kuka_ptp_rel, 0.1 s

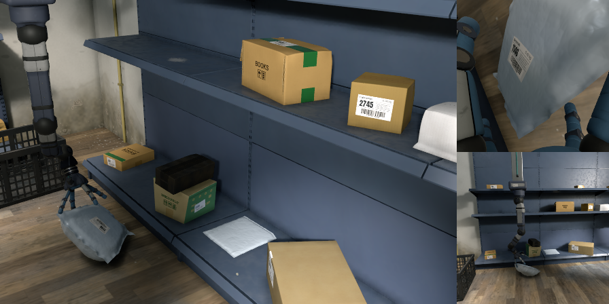R joints -74 -9 56 47 -72 -77, 108 -15 198, 8 -53 -84, -32 79 -53, 150, tips 0 -86 147, 114 0 129, 0 87 146, -115 0 129. Torso joints 12. Base. Camera -454 -1889 1217, 53 76 -38, 82 -57 1

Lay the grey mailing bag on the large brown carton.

PTP_REL {A1 2.80, A2 -0.50, A3 1.40, A4 0.61, A5 0.52, A6 -4.06}
SET_middle({middle_x 0.3, middle_y -0.9, middle_z 1.0})
